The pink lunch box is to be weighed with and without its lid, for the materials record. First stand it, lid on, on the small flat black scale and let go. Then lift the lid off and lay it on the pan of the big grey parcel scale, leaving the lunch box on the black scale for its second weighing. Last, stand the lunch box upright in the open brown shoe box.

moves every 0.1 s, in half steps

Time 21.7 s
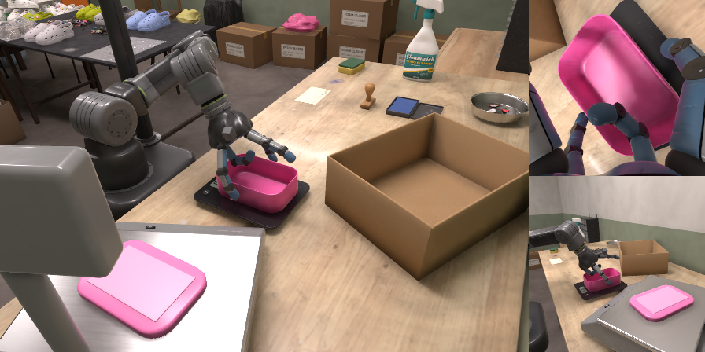C535 R488619420542587473427550547078t500386628i571500647m500480594r428500647e446584525

Ri486500502r514500502
Ri487500501r514500501
Ri487500500r514500500
Ri487500500
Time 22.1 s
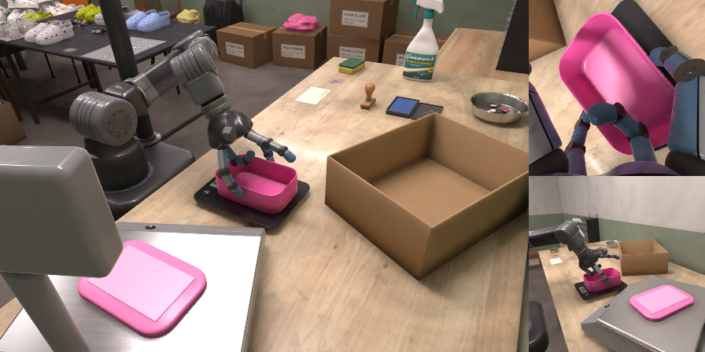C535 R488618420542587473427550547078t500386628i560500649m500480594r439500649e446584525

Ri487500500r513500500
hold
hold
R500482500
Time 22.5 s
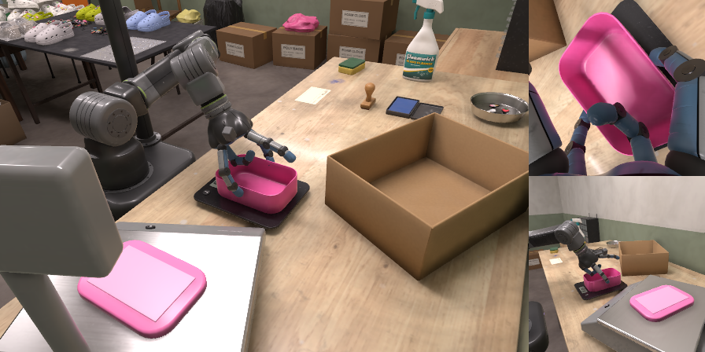C535 R488619420542587473427550547078t500386628i560500649m500480594r439500649e446584525

R500460500
R504424500e506474487
R509396499e511462479
R523374496e517452469
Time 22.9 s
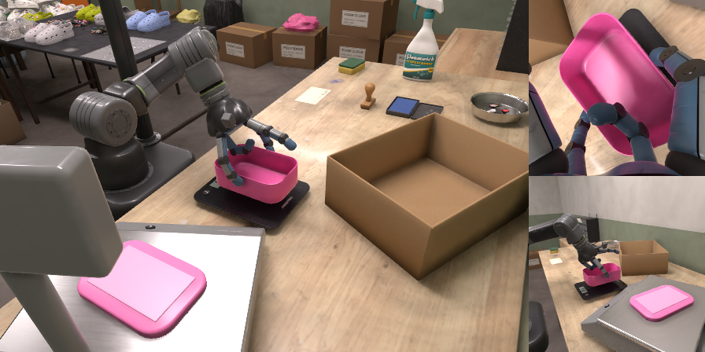C535 R489609420542587473427550546078t500386628i560500649m500480594r439500649e447581523

R538366494e520444460
R566374489500498500500
R590390483500494500500
R616420480500488500500
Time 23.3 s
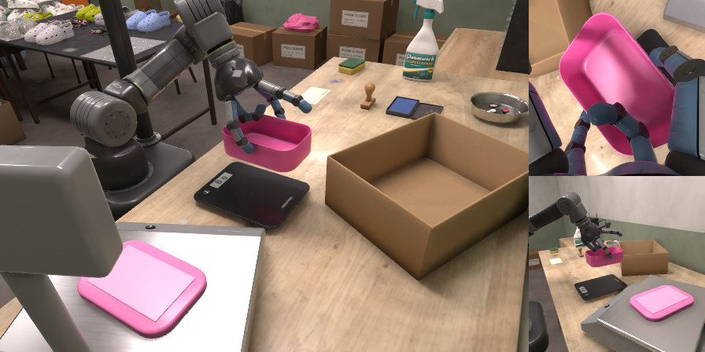C535 R497590418542587473426550546078t500386628i560500649m500480594r439500649e451572516

R635450476500482500500
R646476476499476498500e544470425
R652490474501474497500e546478421
R652498474501472497500e548484413
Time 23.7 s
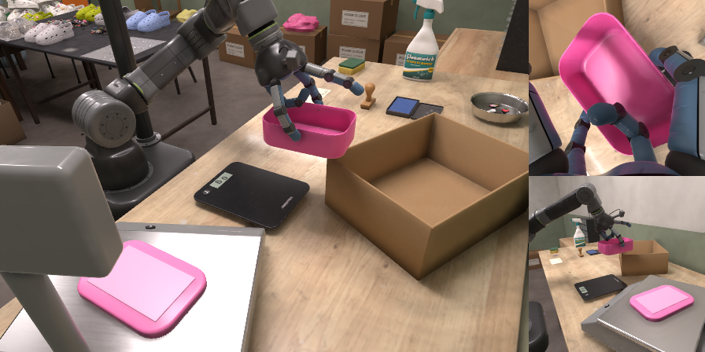C535 R519583415544587478421549538078t500386628i560500649m500480594r439500649e457566505

R652500474501474497500
R654502473501472497500
R654502473501472497500
R650502474501474497500
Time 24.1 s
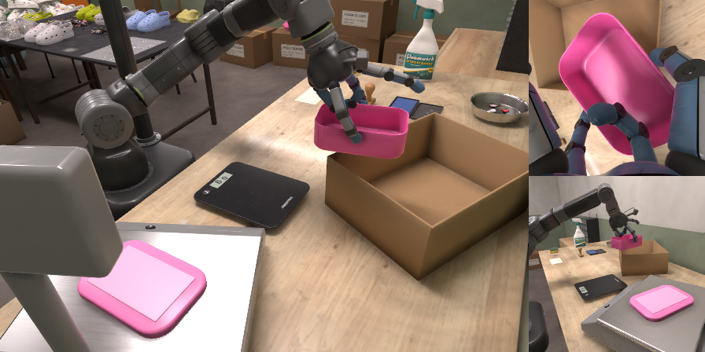C535 R543583411546587485417549526078t500386628i560500649m500480594r439500649e465564488

R646504476500476496500
R640520477500480496500
R632546479501484497500
R608582482
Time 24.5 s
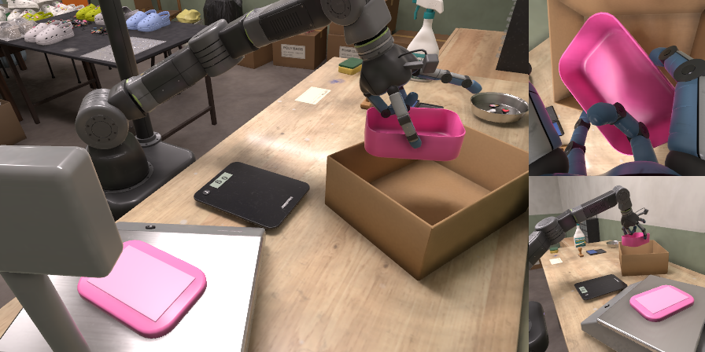C535 R565586407548587490414549516078t500386628i560500649m500480594r439500649e470566468

R578614486501494497500
R547636493e527566510
R523642496e524568539
R508630498
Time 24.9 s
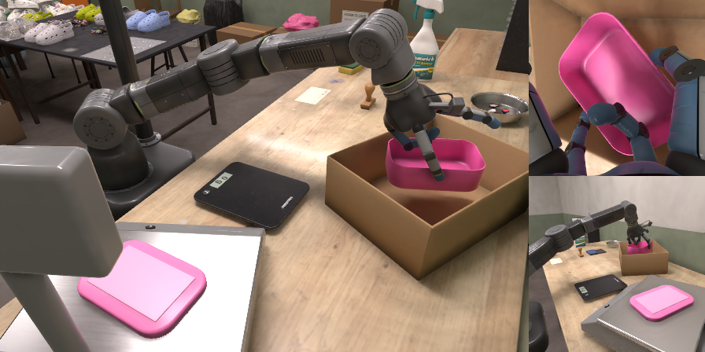C535 R575604405549587492414550514078t500386628i560500649m500480594r439500649e474575463

R502610499
R500584500
R500562500
R498538501
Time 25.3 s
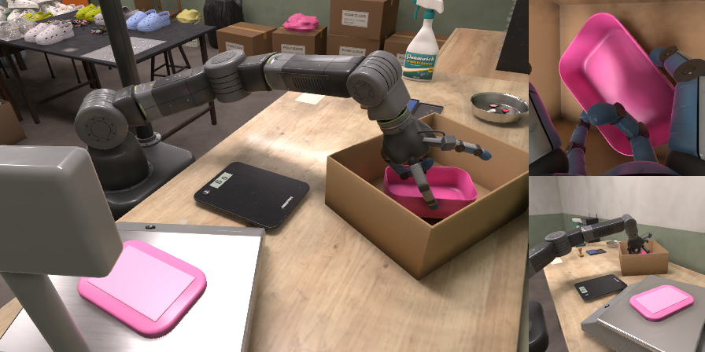C535 R576619405549587492415550514078t500386628i560500649m500480594r439500649e476582469

hold
hold
R500502500
hold
hold
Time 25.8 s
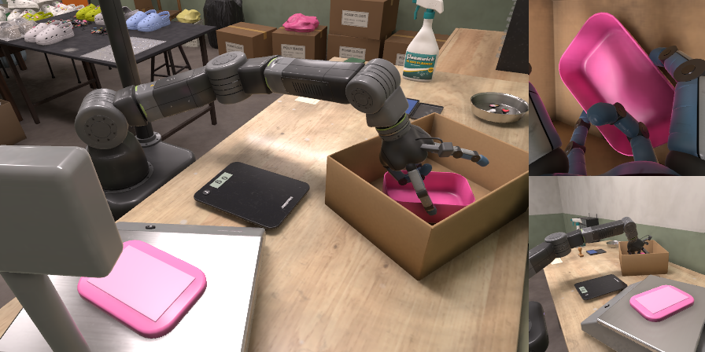C535 R575622405549587492415550514078t500386628i560500649m500480594r439500649e476583470

Ri508500500r491500500
Ri511500499r489500499
Ri514500498r486500498
Ri508500498r493500498
Ri501500499r499500499
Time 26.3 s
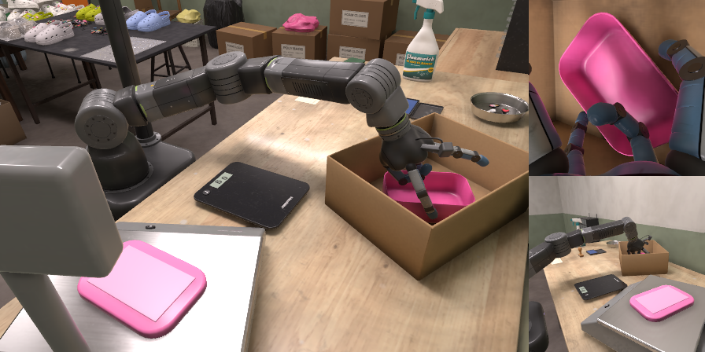C535 R575622405549587492415550514078t500386628i573500648m500480594r427500648e476583470

Rr503500499
hold
Ri499500499
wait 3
R500486500
R500468500
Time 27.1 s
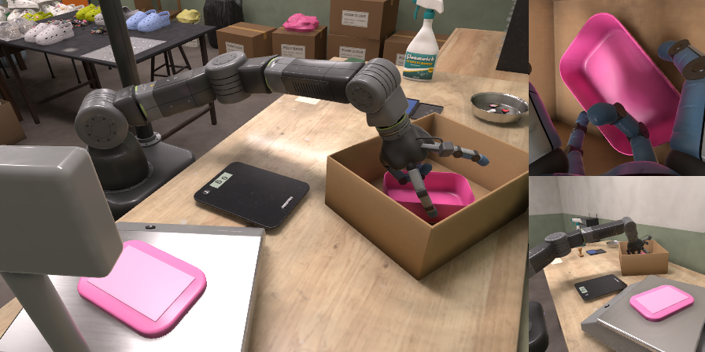C535 R575621405549587492415550514078t500386628i570500646m500480594r430500647e476583469

R500438500
R496414500
R488392503
R475378508
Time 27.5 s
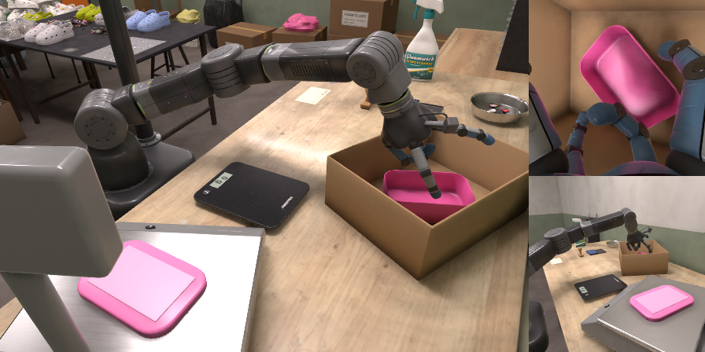C535 R574608406549587492415550514078t500386628i570500646m500480594r430500647e475578467

R457376514
R443380518
R435396520e476452538
R435410520
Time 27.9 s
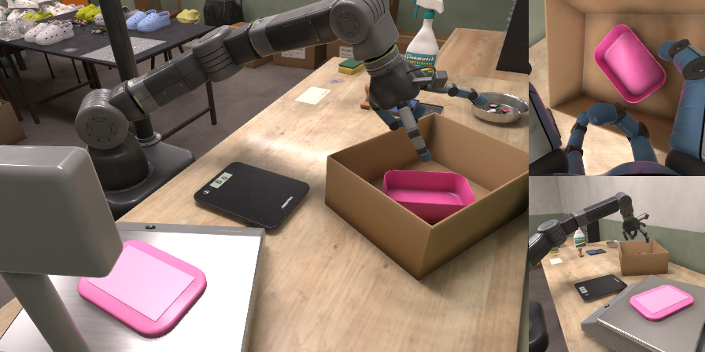C535 R566590408550586491415550514078t500386628i570500646m500480594r430500647e471568470

R443430518
R454444516
R471466510
R484480505
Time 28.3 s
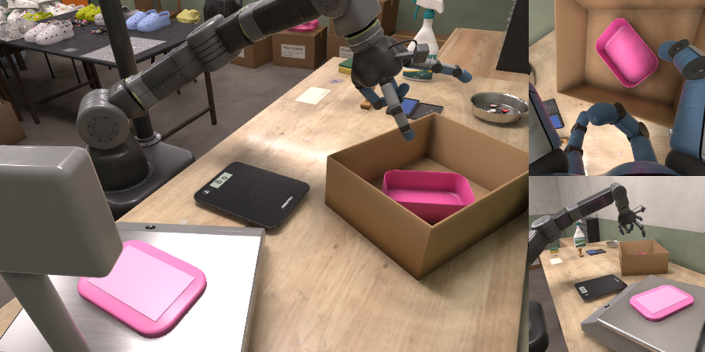C535 R559581411550586492415550514078t500386628i570500646m500480594r430500647e468564474

hold
hold
R500500500
hold
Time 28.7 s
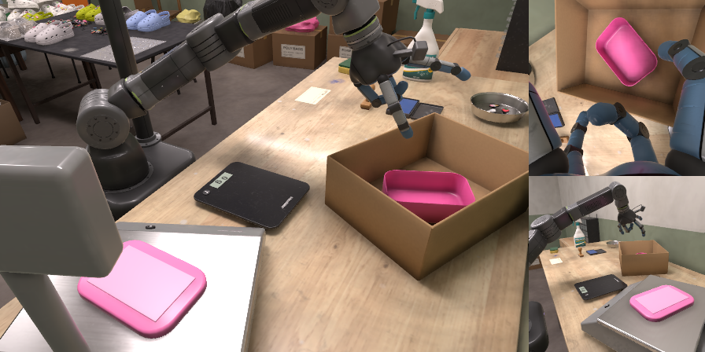C535 R559581411549587492415550514078t500386628i570500646m500480594r430500647e468563474

hold
hold
hold
hold
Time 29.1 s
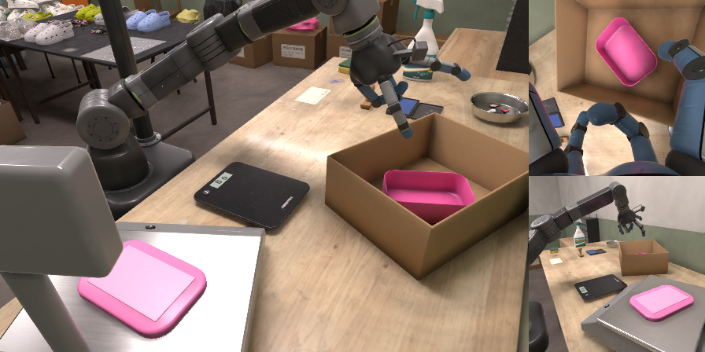C535 R559581411549587492415550514078t500386628i570500646m500480594r430500647e468563475

hold
